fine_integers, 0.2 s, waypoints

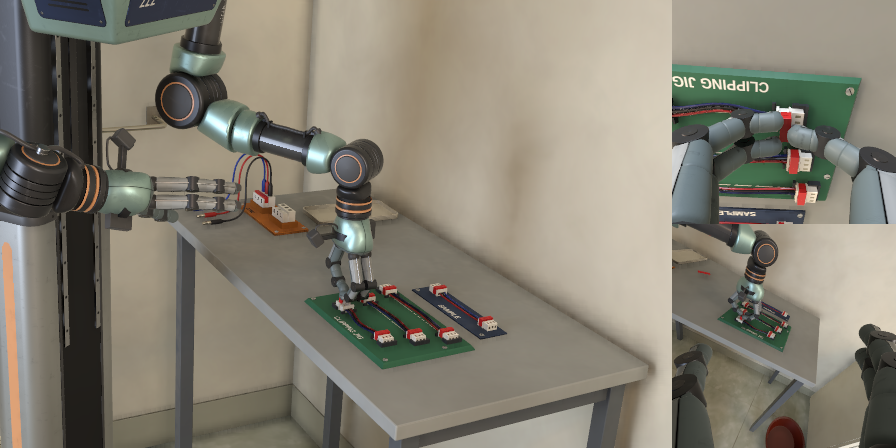R 246 -134 279, 47 83 -29, 84 -32 45, 126, tips 0 -75 146, 12 74 147, -12 74 147. L 325 215 33, 0 0 -100, -81 58 0, 3, tips 0 11 130, 12 -9 131, -12 -9 131. Base. Camera 930 -1233 736, -38 86 -34, 90 42 6
24622,-13402,27944,-16391,-15912,-16298,12610,0,-7491,14558,1151,7365,14673,-1152,7365,14673,32492,21527,3346,14381,-27899,-18,307,0,1139,12965,1151,-874,13081,-1152,-882,13056,0,0,0

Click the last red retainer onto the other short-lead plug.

24608,-13408,27946,-16397,-15928,-16289,12610,0,-7487,14560,1151,7360,14675,-1151,7360,14675,32525,21471,2806,14439,-27877,-19,0,0,139,12365,1151,26,12581,-1152,-188,12662,-9,-17,-1
